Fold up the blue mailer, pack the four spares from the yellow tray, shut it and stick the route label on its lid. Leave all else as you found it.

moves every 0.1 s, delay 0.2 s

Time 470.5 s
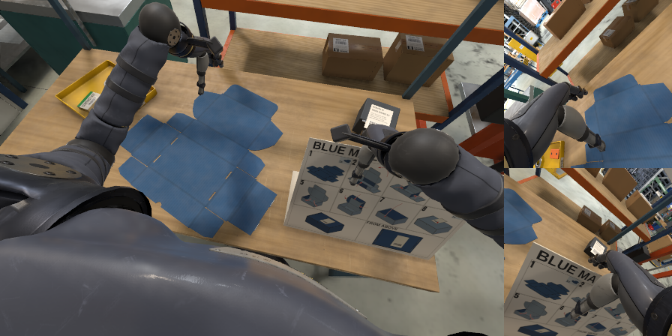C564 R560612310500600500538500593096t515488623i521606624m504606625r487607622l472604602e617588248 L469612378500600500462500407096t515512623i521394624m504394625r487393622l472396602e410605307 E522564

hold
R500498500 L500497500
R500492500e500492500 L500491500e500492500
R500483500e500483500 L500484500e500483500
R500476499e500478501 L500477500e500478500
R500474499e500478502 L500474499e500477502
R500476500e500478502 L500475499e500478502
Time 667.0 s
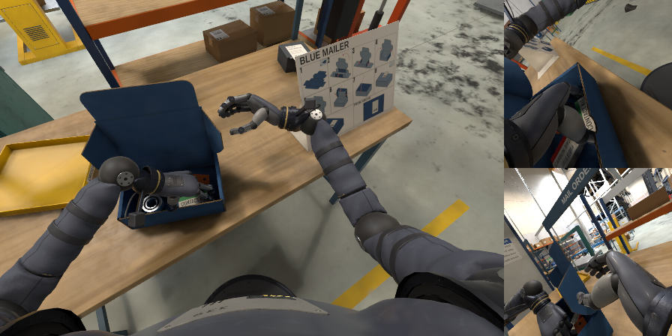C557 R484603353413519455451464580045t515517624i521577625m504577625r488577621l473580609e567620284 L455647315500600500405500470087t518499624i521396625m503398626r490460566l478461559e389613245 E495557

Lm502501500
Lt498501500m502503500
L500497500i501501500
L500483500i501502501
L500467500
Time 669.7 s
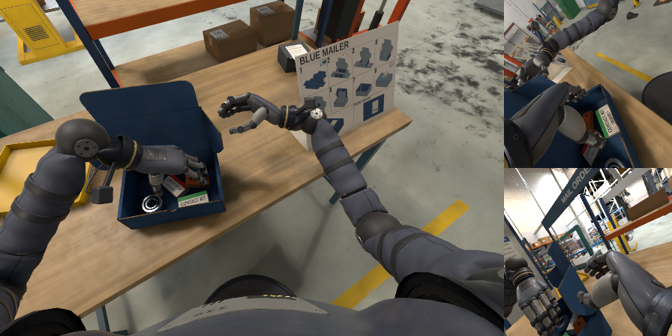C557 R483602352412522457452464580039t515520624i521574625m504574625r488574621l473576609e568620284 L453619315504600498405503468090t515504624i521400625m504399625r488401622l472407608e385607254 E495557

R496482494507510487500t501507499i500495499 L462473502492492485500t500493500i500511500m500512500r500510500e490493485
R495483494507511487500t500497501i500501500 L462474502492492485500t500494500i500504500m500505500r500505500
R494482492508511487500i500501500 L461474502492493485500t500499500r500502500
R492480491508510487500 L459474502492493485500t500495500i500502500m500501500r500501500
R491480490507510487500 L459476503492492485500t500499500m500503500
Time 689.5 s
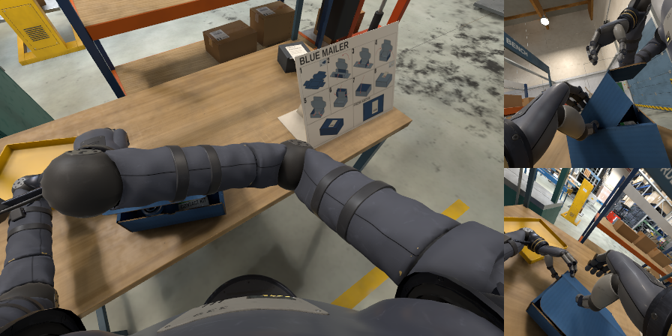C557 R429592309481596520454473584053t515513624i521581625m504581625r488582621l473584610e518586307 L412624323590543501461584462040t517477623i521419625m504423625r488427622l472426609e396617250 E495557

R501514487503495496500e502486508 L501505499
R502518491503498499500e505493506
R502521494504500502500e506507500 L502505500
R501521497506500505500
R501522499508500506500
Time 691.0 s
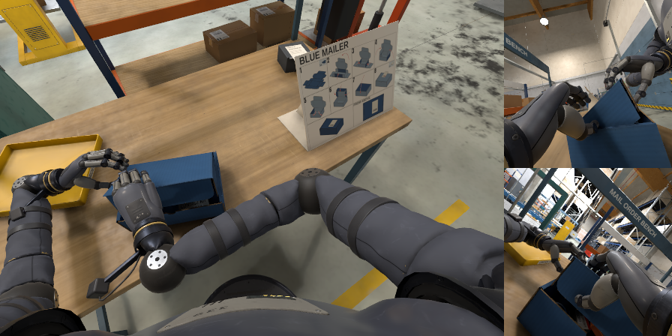C557 R430617306462573557460431561055t516511625i521581625m504581625r488582621l473584610e530604301 L412624324590543501460584462042t517477623i521419625m504419625r488419622l472417610e396617251 E495557

R514507499496501497500t497502500e516517486 Lt494528499
R516503499495500496500e517515487 Lt494530499
R515503499494500496500i499496501e516514487 Lt493531498
R510503500496500497500t500499499i499495500m500498499e509509491 Lt493532498
Ri499494500 Lt492533497
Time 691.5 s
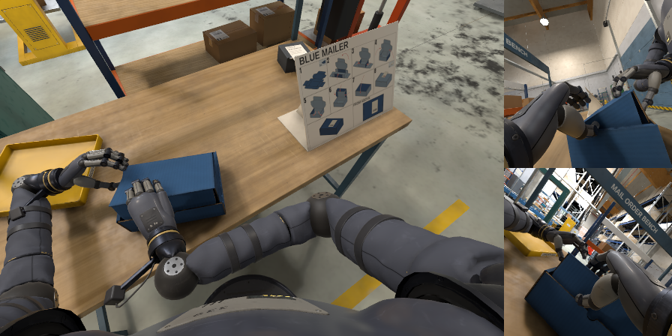C557 R435623304464576555458435563055t515513625i521585625m504583626r488582621l473584610e538614293 L412623324590543501461584462045t517479623i521419625m504419625r488419622l472416610e396617251 E495557

Ri499493500m500497499 Lt492535496
L501509499t492534496
Ri500493500 Lt493529496
Ri500493500m500498500 Lt493527497
Lt493525497
Ri500493499 Lt493525498
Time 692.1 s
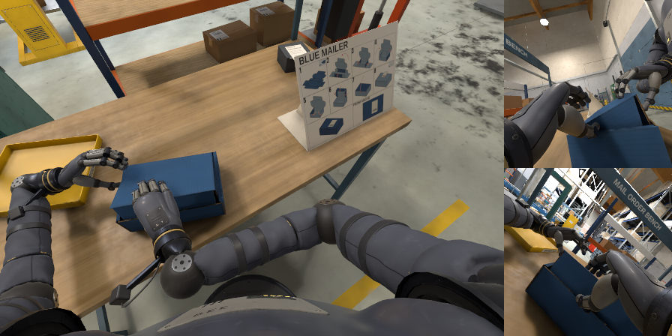C557 R438623303465578552457438565055t515513624i521583626m504581625r488582621l473584610e540616291 L412623324590543501461584462047t517481624i521419625m504419625r488419622l472416610e396617251 E495557

Rm500500501 Lt493522498
Lt493523498
Rm500501500 Lt494520498
Lt493521499
Lt493520500
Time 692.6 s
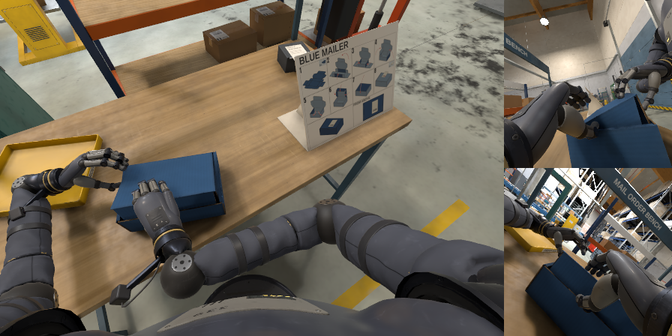C557 R438623303466578552457438565053t515513624i521580625m504580626r488582621l473584610e540616291 L412623324590543501460584462045t517479622i521419625m504419625r488419622l472416610e396617250 E495557

R500503501499500499500 Lt493521500
R502510500496500497500i500496500e504508489 L500505499t493520500
R505516499493501495500e506512483 L499502499
R505518499493501495500e506509488 L498497499
R504517500494500496500i499498500 L497493499
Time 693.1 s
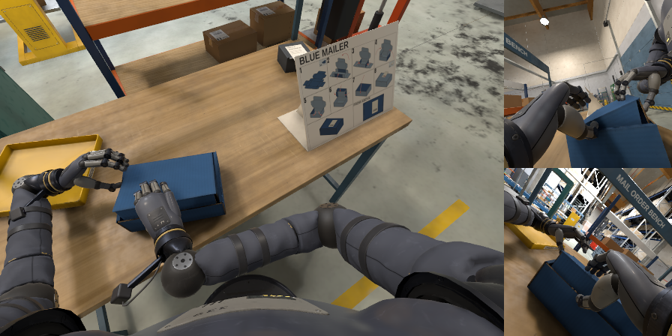C557 R439626303468581549455441567053t515513624i521580625m504581625r488582621l473584610e541617289 L412624323590543501461584462045t516479621i521419625m504419625r488419622l472416610e396617250 E495557

R503516501496500497500 L498491500t496515500
R502513501497500498500 L499490500t498509500
Ri500499500 Lt502498502
R501502500i500500501 Lt504492503
Ri500500501 L499500500t504491502
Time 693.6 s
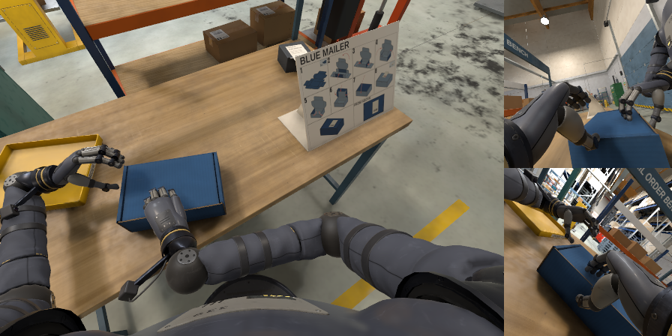C557 R441633302473586542452450572053t515513624i521579625m504582625r488582621l473584610e544620284 L412619323590543501461583462064t510499621i521419625m504419625r488419622l472416610e396617249 E495557

Ri499500500 Lt503493501
Ri500500499
hold
Rm499498501 L500500501
Ri500501500
L501501501
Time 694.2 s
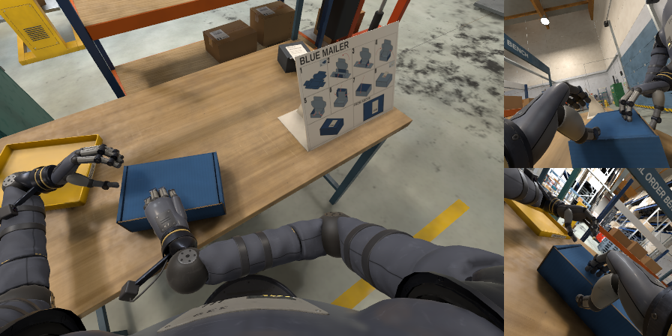C557 R441633302473586542452450572054t515513624i521580625m504582625r488582621l473584610e544620285 L411619323590543501461583461054t515488624i521419625m504419625r488419622l472416610e395617249 E495557

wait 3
Rm500497500 Lt500501501i500497501m500499500
Lt500507501i501491502m500495501r500509497l501503500
Lt500513501i502482501m501486501r501531483l503522496
Lt501516500i502483499m502480500r502539464l507541479
Lt500517498i502485497m502481499r502530453l506540458
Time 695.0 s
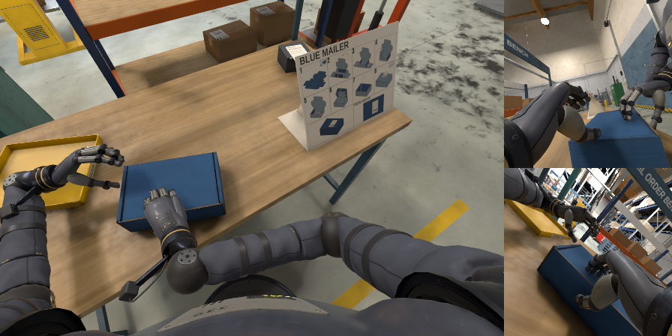C557 R441633302473586542452450572054t515513624i521581625m504582626r488582621l473584610e544620285 L411619323590543501461583461063t515492625i521413627m504416626r488424620l473419610e395617249 E495557

Lt500512498m501488499r502512465l505519458
Ll501503473
Lr500500496l500500491
Rm500496499 Lr500499496l500500495
L499499500t500496501i500503501m500501500l500500497
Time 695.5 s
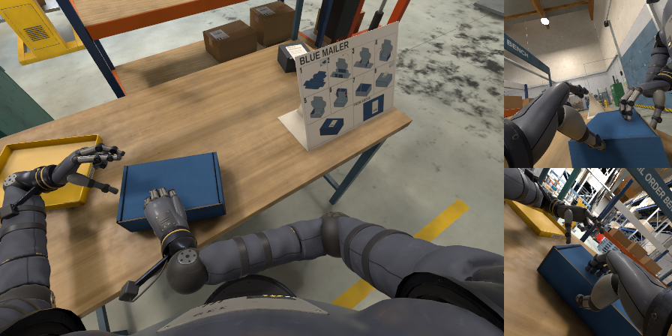C557 R441633302473586542452450572054t515513624i521581625m504582625r488582621l473584610e544620285 L411619323590543501461583461096t515512623i524394624m506394625r490461570l479461563e395617249 E495557

R500497500 L494487500t500485501i500514501m500510500
R501490497 L487471498500499500500t500484501i500515501m500512500
R501484495m500498500 L478468497499494500500t500487500i500512500m500512500
R501483495m500502500 L472476497498487500500t500488500i500511500m500512500
R500483501e495495507 L469486498498483501500t500485500i500512500m500512500
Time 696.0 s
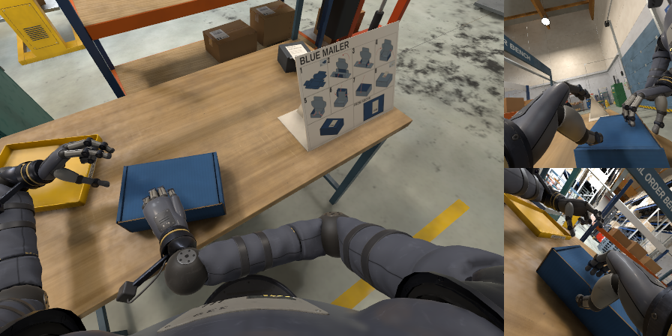C557 R442631301473587542452450572052t515513624i521581625m504578625r488582621l473584610e543620284 L407611323590543502461583461076t515498624i524408625m506404625r490460566l479461560e394616248 E495557

R500483510498499499500 L470494499497482501500t500485500i500512500m500512500
R501483523496498497500 L472498500497481500500i500512500m500512500
R502483534495497496500 L473499500497481500500t500498500i500505500m500511500e499500478
R503483538494496496500 L473499499497481501500t500499500i500504500m500505500e499500479
R503482539493496496500 L473498499498482501500t500502500m500501500e501501481
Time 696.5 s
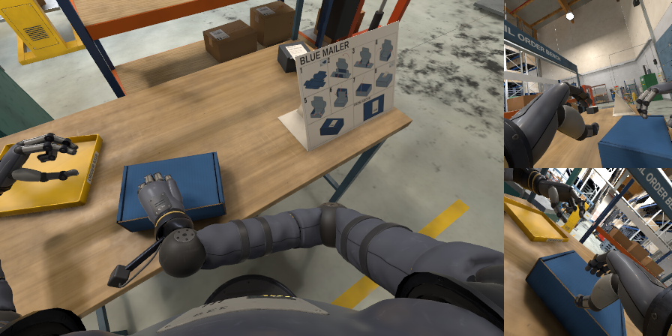C557 R442622307475589538449454573053t515513624i521581625m504580625r488582621l473584610e542617289 L391606323585545529476581446041t515480624i524426626m506422625r490460566l479461560e390614239 E495557

R505483540493496496500 L473498500498482501500t500495499i500505499m500501499r500500499l500500499
R508483539492495496500 L473499500497481501500t500501500i500501500m500501500r499500500l500501500
R514486535492493496500 L474499500497481501500t500495499i500503499m500504499r500500499l500500499
R520489530492492496500 L474498500497481501500t500501500i500499500m500500501r500500501l500500501
R527493524492491496500e528483516 L474498500498481500500t500494499i500502499m500502499r500500499l500500499
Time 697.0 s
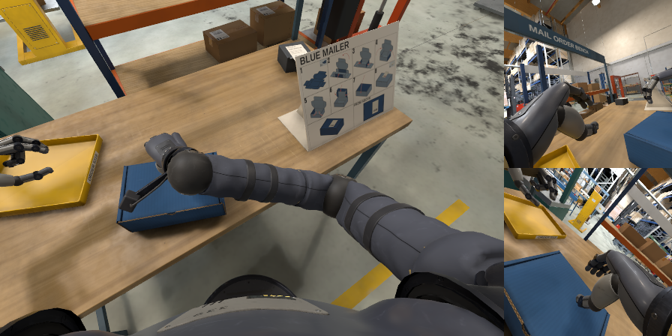C557 R445613328479595523440469573053t515513624i521581625m504581625r488582621l473584610e545607301 L375605324569548554495577437036t515479624i524429625m506427625r490460566l479461559e390615228 E495557

R533497516493489497500e535486512 L474498500498482501500t500501501i500498501m500500501r500500501l500500501
R537501508495488498500 L474498500497482501500
R540504502497488500500 L474498500497481501500
R542506500500488501500 L474498500497481501500
R543506500502487502500 L475498501498481501500r500500499
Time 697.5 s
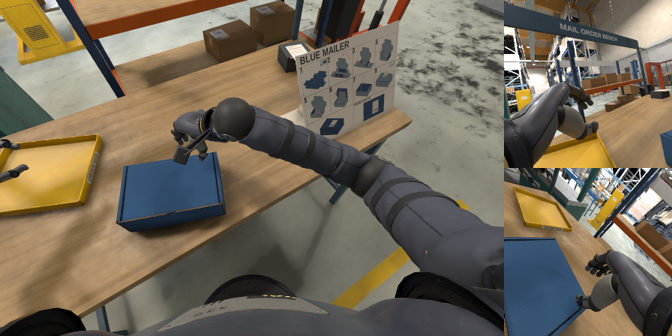C557 R462611337482598508425481563053t515513624i521581625m504581625r488582621l473584610e561600308 L360604325546552571517574435034t515478624i524428626m506428626r490460567l478461560e393616222 E495557

R542505502503486503500 L474498501498481501500e501498490
R542505502504486503500 L474498501497481500500
R542504501504487503500 L474499502497481501500
R542505499504487502500 L474499502497481501500
R542507498503487502500 L474499502497481501500
